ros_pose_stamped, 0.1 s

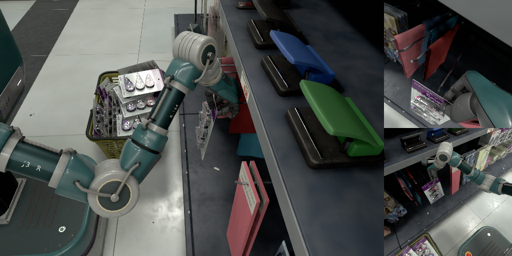R 590 51 463, -19 20 -96, 98 12 -17, 0, tips 15 37 123, 19 49 125, 4 48 124, -12 47 121, -28 77 109. Camera 481 -536 963, 6 71 -70, 100 -7 1
pose: {position: {x: 0.5903, y: 0.0513, z: 0.4628}, orientation: {x: -0.663, y: -0.735, z: -0.010, w: 0.138}}
gripper: {position: 0.0000}
thumb: {thumb_x: 0.0147, thumb_y: 0.0371, thumb_z: 0.1234}
index: {index_x: 0.0193, index_y: 0.0490, index_z: 0.1251}
middle: {middle_x: 0.0036, middle_y: 0.0478, middle_z: 0.1238}
ring: {ring_x: -0.0117, ring_y: 0.0474, ring_z: 0.1205}
little: {little_x: -0.0279, little_y: 0.0771, little_z: 0.1091}

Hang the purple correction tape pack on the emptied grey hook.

pose: {position: {x: 0.5903, y: 0.0513, z: 0.4629}, orientation: {x: -0.663, y: -0.736, z: -0.010, w: 0.139}}
thumb: {thumb_x: 0.0151, thumb_y: 0.0493, thumb_z: 0.1192}
index: {index_x: 0.0194, index_y: 0.0383, index_z: 0.1211}
middle: {middle_x: 0.0041, middle_y: 0.0444, middle_z: 0.1220}
little: {little_x: -0.0279, little_y: 0.0765, little_z: 0.1091}
